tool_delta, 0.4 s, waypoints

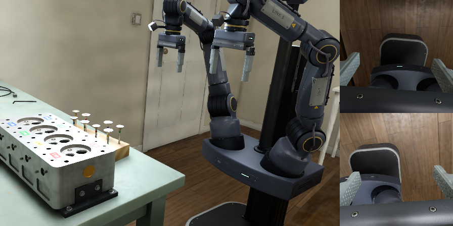R 12 165 1177, 0 100 0, -64 0 77, 110. L 185 127 887, 0 100 0, -64 0 77, 110. Base. Camera 419, 3 29 96, 100 -10 0

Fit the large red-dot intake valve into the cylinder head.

R499500499 L499500500 B525500458
